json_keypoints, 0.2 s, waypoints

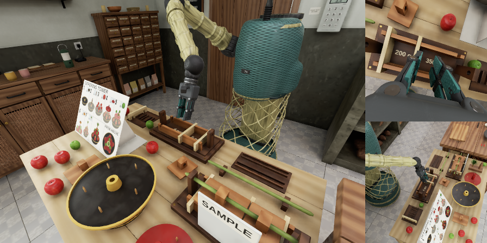R 778 50 134, 36 5 -93, 17 -98 1, 28. Base. Camera 1211 587 540, -52 -66 -54, -76 64 -5
{"arm": {"points": [734.7, 43.8, 245.6, 773.7, 73.9, 133.5, 782.1, 26.3, 134.1]}, "base": [0.0, 0.0, 0.000]}

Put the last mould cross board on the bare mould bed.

{"arm": {"points": [734.2, -15.8, 255.4, 772.5, 18.2, 143.3, 782.2, -37.3, 143.9]}, "base": [-0.1, 0.0, 0.000]}
